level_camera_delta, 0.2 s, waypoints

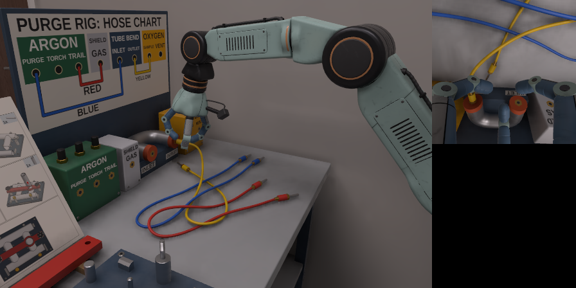R -80 321 833, -19 98 9, -80 -10 -59, 38, tips 0 -27 133, 24 14 133, -23 13 133. Base. Camera 419, 1 36 93, 100 -2 0

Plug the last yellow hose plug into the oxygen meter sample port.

R490519483505496495501t500499501i500500500m500501500 B500500500
